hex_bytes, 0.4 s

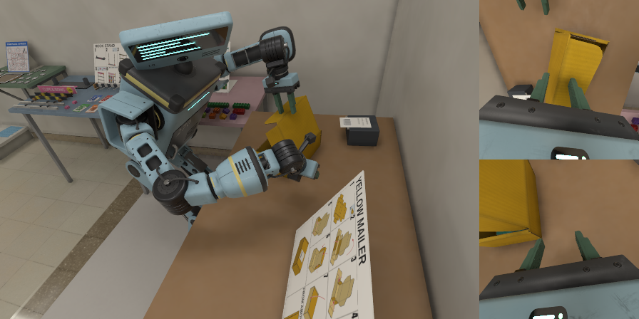R 143 624 698, 36 76 54, 83 0 -55, 60. L 108 489 877, 18 97 -13, -80 22 56, 38. Base. Camera 720, -7 62 78, 99 12 0

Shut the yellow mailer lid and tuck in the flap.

800800800800800800735804ACB941A3C7FF815A51800800800
